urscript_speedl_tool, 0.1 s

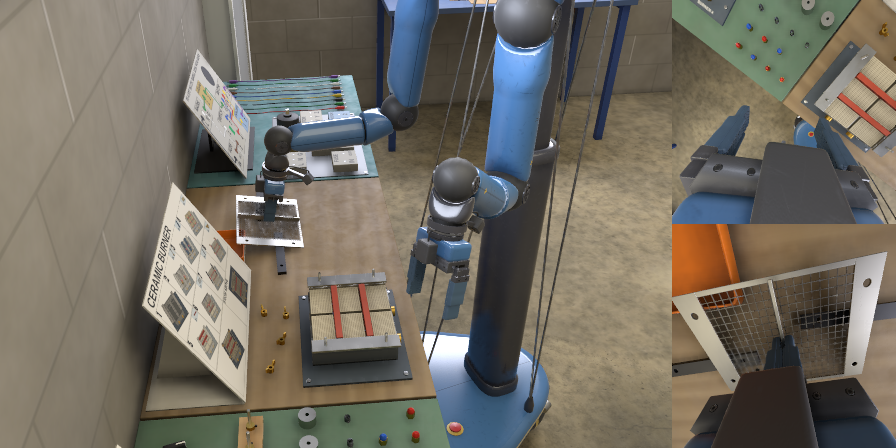R -201 988 1517, -19 98 -3, -13 0 99, 5. L 154 791 931, -16 96 -25, -52 14 85, 94. Base. Camera 1841, -1 56 83, 100 2 0

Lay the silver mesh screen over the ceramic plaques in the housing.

speedl(in_tool([0.000, 0.000, 0.000, 0.00, 0.00, 0.00]), a=5) # right
rq_move(255) # right
speedl(in_tool([0.000, 0.000, 0.000, 0.00, 0.00, 0.00]), a=5) # left
rq_move(0) # left
set_base([0.000, 0.000, 0.00])
